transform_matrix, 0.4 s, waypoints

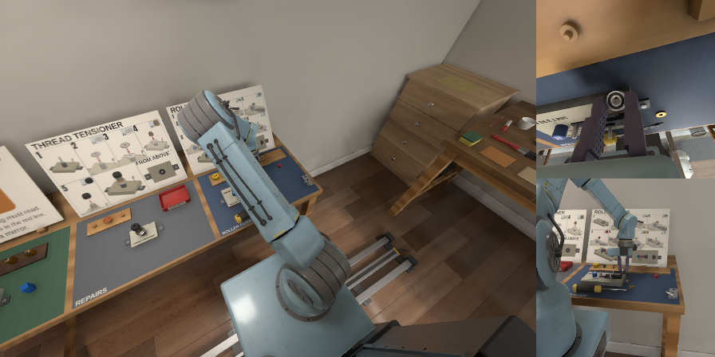R 547 -75 38, -20 -2 -98, -3 -100 2, 20. Camera 7 148 713, 55 -30 -78, -48 -88 0
matrix: 0.979 -0.026 -0.203 0.547 -0.030 -0.999 -0.015 -0.075 -0.203 0.021 -0.979 0.038; gripper: 0.020

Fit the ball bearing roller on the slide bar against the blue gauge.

matrix: 0.917 -0.393 -0.064 0.524 -0.397 -0.894 -0.206 -0.044 0.024 0.215 -0.976 0.067; gripper: 0.000
